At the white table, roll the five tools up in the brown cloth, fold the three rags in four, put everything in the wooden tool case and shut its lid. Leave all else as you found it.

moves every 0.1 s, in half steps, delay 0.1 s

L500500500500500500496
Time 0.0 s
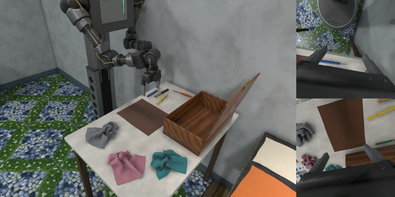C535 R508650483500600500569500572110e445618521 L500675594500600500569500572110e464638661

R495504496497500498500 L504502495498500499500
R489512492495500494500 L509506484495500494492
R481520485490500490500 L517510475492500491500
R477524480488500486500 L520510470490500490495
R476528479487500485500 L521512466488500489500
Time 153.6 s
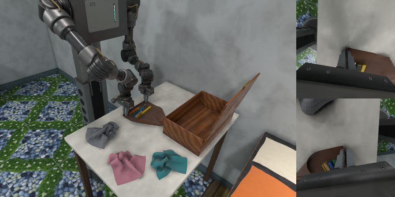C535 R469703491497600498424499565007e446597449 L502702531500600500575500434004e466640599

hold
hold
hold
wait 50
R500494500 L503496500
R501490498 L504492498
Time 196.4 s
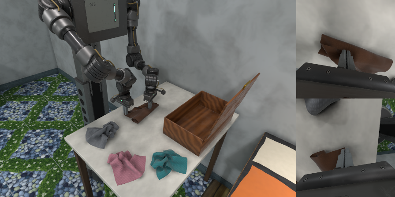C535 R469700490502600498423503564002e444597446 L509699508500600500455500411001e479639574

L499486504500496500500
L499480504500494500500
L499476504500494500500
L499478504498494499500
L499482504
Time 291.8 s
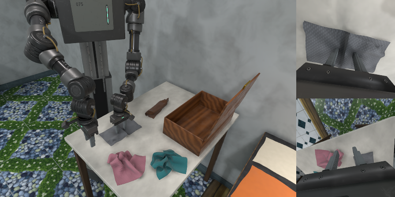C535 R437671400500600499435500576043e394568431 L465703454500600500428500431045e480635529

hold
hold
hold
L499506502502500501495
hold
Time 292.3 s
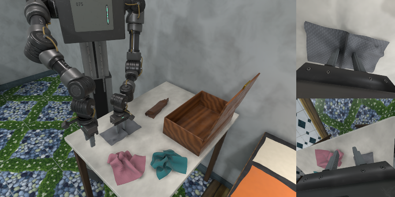C535 R437671400500600499435500576043e394568431 L465703454500600499428500431036e480635529

hold
hold
L500504503500500500495
hold
L502506501
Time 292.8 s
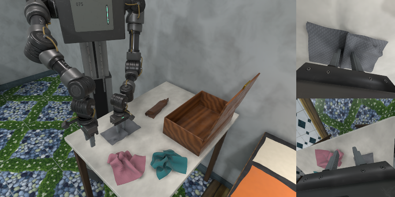C535 R437671400500600499435500576043e394568431 L465703454500600500428500431031e480635529

hold
L499506502500500500495
hold
hold
hold
L500506503500502500495
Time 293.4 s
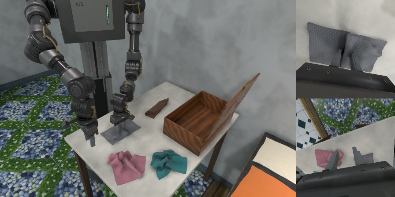C535 R437671400500600499435500576043e394568431 L465703454500600500428500431026e480635529

hold
hold
hold
L500506500502500501495
hold
hold
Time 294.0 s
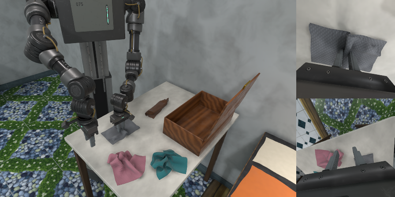C535 R437671400500600499435500576043e394568431 L465703454500600500427500431018e480635529

hold
L499506502500500500494
hold
hold
hold
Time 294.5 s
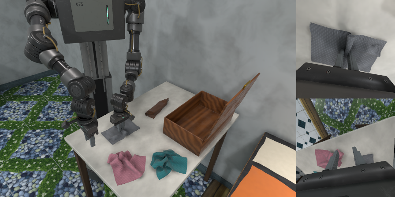C535 R437671400500600499435500576043e394568431 L465703454500600500428500431014e480635529

L499504502500500500493
L499506502500500500493
L500506500500500500494
L500506500500500500494
L500506500500500500494
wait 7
Le492502507
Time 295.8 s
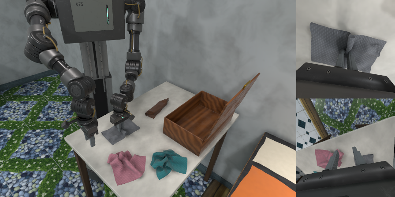C535 R437671401500600499435500576043e394568431 L465703454500600500428500431010e480635529

L499500502
L500486503
L502470501
L503454500
L501444498
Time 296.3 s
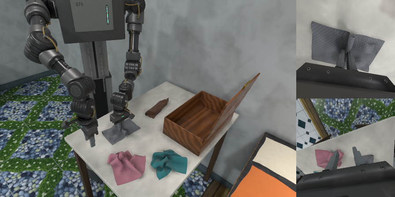C535 R437671400500600500435500576043e394568430 L466699455500600500428500431008e478635531

L503438500502498501500
L504434501502496501500
L507436500500494500500
L511442498500494500500e498500499
L512450497500490500500
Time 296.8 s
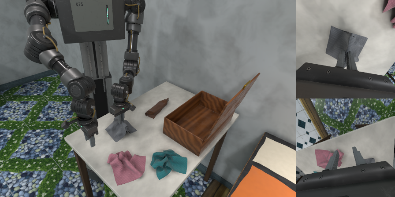C535 R437671400500600500435500576043e394568431 L467684454500600500430500429008e475635531

L518456499498484499500
L527460498498476496500
L535464497496470495500
L541468496495464496500
L542476497494462495500
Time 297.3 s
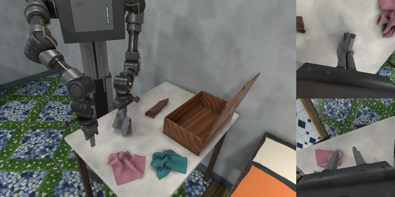C535 R437671400500600500435500576043e394568430 L472674454502600498441499419003e478635530

L542484497494462495500
L542490497492462494500
L542494497489462494500
L546496500488462493500
L548498499486462495500
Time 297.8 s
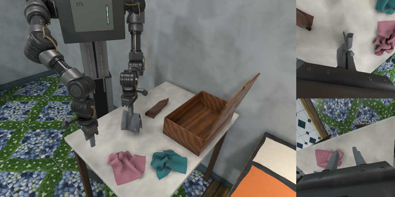C535 R437671400500600500435500576043e394568430 L483670453508599492473494404003e487636532

L548498499486462495500
L548498499484462495500
L547498498484462495500
L544498498484462495500
L541498496484462495500
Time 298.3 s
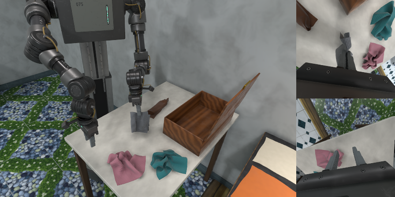C535 R437671400500600500435500576043e394568430 L494669453515598484502484401003e495636536

L538500496484464498500
L534502495484464498500
L532504494483464499500
L528506493480464500500
L528508493479464501500
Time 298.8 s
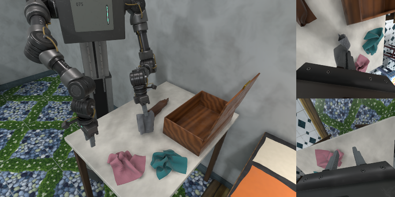C535 R437671400500600500435500576043e394568430 L503670451524594477531470410003e505634538

L526510495480466500500
L525512494482466501500
L522512494482470501500
L516510495484476501500
L511506496490484500500
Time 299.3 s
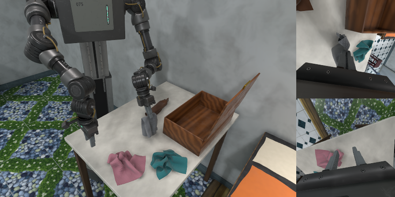C535 R437671400500600500435500576043e394568430 L510673450532590469557456431003e514632540

L506502499494490501500
hold
hold
L500500500
hold
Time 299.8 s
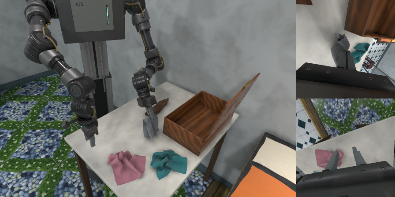C535 R437671400500600499435500576043e394568430 L511673449533588467561453436003e516632540

hold
hold
hold
L491504506497500498500
L485508513495498496500
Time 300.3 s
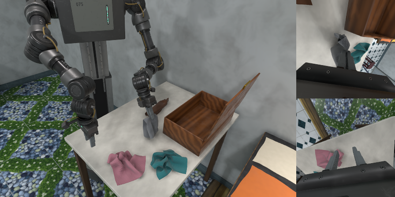C535 R437671400500600500435500576043e394568430 L511673449533588467561453436003e515632540

L477512520494498495500
L476514525494496495500
L472518527494498495500
L472520527492498494500
L469522527493498492500
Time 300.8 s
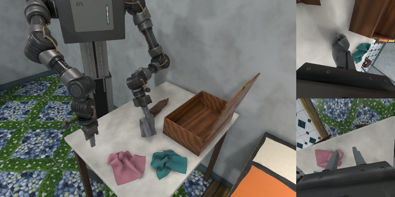C535 R437671400500600499435500576043e394568430 L505677455538585463560447440003e524628540

L471526528495500494500
L470528530495500494500
L467532533494500495500
L469532531495500494500
L469534531496500495500
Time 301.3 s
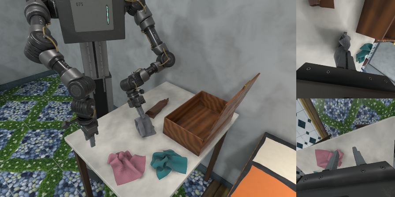C535 R437671400500600499435500576043e394568430 L498683462543580458557440444003e531620531

L470530530498500496500
L470530530497500498500
L470530530497500498500
L471530528
L474528528498500499500
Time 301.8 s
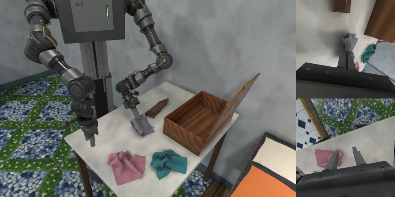C535 R437671400500600499435500576043e394568430 L491691469546577456555436446003e528618522

L473526525
L476522522
L476520522
L479516521
L480514520
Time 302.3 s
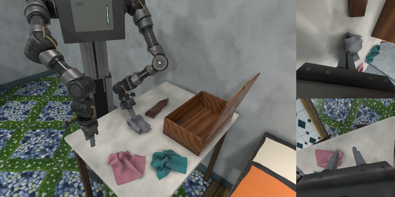C535 R437671400500600499435500576043e394568430 L485697475546577455555436447003e522620519

L484512518
L486510515
L491506508
hold
hold
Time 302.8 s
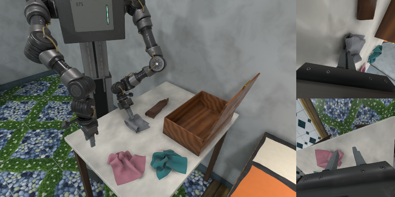C535 R437671400500600499435500576043e394568430 L482700478546577455555436446003e519621518

hold
L500500500501500498519
hold
hold
hold
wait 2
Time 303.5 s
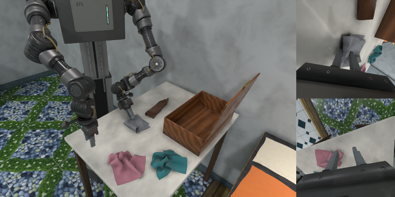C535 R437671400500600499435500576043e394568430 L482700478546577456555436446022e519621519

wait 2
R500498500 L495498506
R499494502500502497500 L487494513
R498488503501506496500 L480488520
R496480505500510493500 L473482525
R496474505502512491500 L472474524499500502507
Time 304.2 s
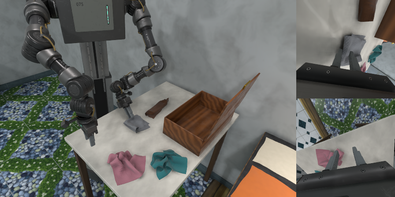C535 R437669401502600500437501577043e392567429 L479698481546577456555436446022e518621517

R496470505503514490500 L477468520
R496466505501516488500 L483460512500498500513
R495464506503518487500 L487452507502498501500e507480478
R495466506503518487500 L490444500502496504504e521480489
R495468506503516490500 L496436492502496507500e533482500
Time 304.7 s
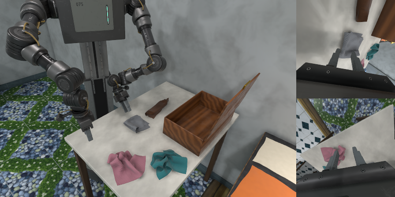C535 R436662402511599500448506585043e381563425 L474689485545577456556437446039e516616509

R498472506502514491500 L500434487504498505505e533482503
R498476506502510491500 L505438484504498505500e530482500
R499484504500508493500 L505454486504498505500
L503476492
hold
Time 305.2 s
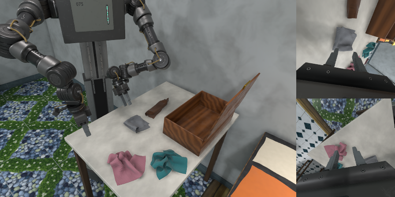C535 R435656403519598499457509590043e371560423 L474675482542581459560441446044e524612509

R500500500
hold
hold
L498500493497502500500
L491496476490504503500
L482490448481506508500e501486483
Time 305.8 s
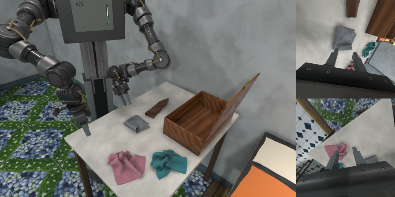C535 R435656403519598499457509590043e371560423 L474675481542580458560441446044e523612509

L472484421472510514500e501478476
L464478399465514519500e504468468
L451474387465518523500e502458458
L438470380467522530500e501452453
L430470384473526535500e499442449
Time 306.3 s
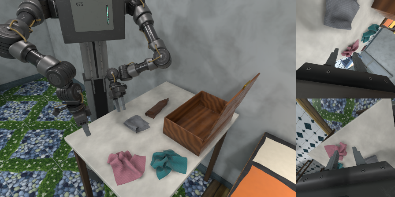C535 R435656403519598499457509590043e371560423 L465670459525572435564437455044e523605502

L431472392482530539500e500434444
L438480407495528539500e498426446
L452488428511524536500e499422449
L470494447526518532500e495418451
R499500502 L497498465539508525500e496418456
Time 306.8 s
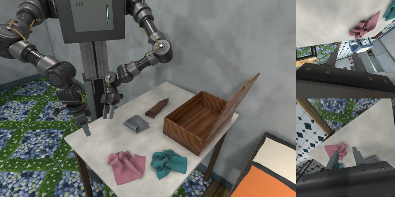C535 R435656403519598499457509590043e371560423 L450665436489570429570455445044e522589489

L520496480547498518500e493416460
L542492494552486512500e492416464
L555484504552476504500e489422469
L563476510551470499500e485430473
L563472516545468494500e486440479
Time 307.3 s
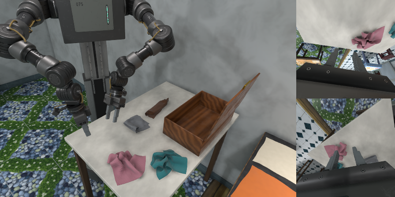C535 R435656403519598500457508590043e371560423 L458663432484590459579487440044e521570479

L558468516538468494500e488446483
L546470515530472493500e490454487
L533476513520478493500
L521486509512486494500
hold
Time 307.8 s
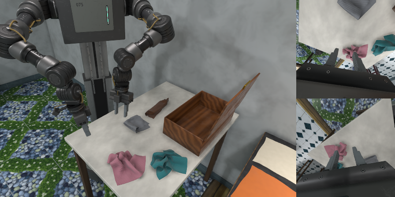C535 R435656403519598500457508590043e371560423 L470656436496598482591496458044e518557476

hold
hold
B504500502
B515500505
B530500510
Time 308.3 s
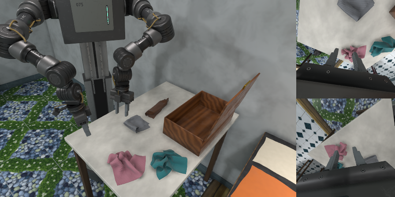C535 R436655403519598499457509590043e371560422 L471656436497598483591496460044e518557475

B543501515
B551501518
B554501518
B550501516
B542501515
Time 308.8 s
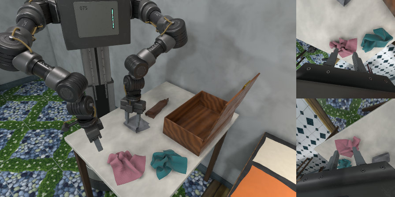C535 R456657378518598501451508587043e390560395 L490657413498599483594496466044e534557457

B531500510
B516500504
hold
hold
hold
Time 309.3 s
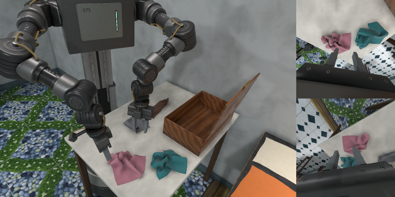C535 R462656372518598501450508586043e396560386 L495656408498598483594496467044e538557451

hold
hold
hold
hold
hold
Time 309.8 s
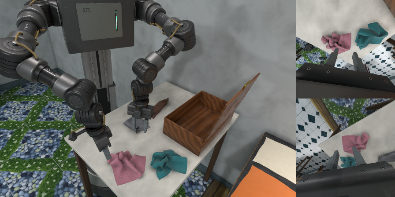C535 R462656372518598501450508586043e396560387 L495656408498598483594496467044e538557452

hold
R499506502e500506500 L499506502e500506500
R501520498e500520500 L501520498e500520500
R501538498e500538500 L501538498e500538500
R501552498e502550501 L500552500e500550500
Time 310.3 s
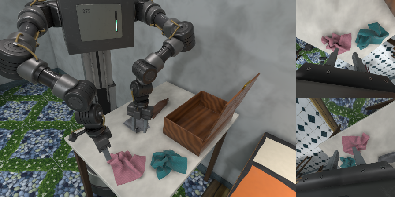C535 R462658372519598501450509586043e396562387 L494658408498598483594496467044e538558452

R500558500e502554501 L500558500e499556502
R499554502e502552501 L500554500e499554502
R499544502e500544500 L500544500e500544500
R500540500e500540500 L500540500e500540500
R500538500e500538500 L499538502e500538500
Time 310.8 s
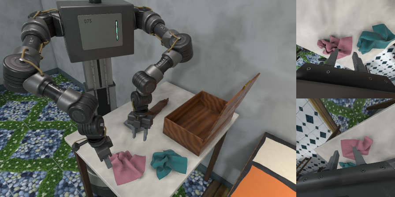C535 R462672373518598501450508586043e397576387 L495672408498598483594496467044e538573452

R500528500e498532499 L499530502e501532498
Re497518498 Le501518498
R500502500
hold
hold
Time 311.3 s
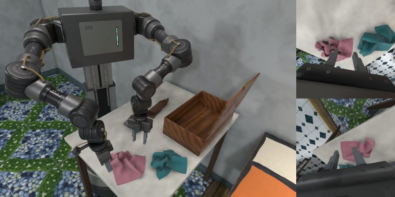C535 R462676372519598501450509586043e396580387 L494676408498598483594496467044e538577452

hold
R515522504502504504500 L504522495502490501500
R528542506505506506503 L506542489504480501500
R539560512506508509500 L509560484508474503500
R540564510506508509500 L511564483508472503500
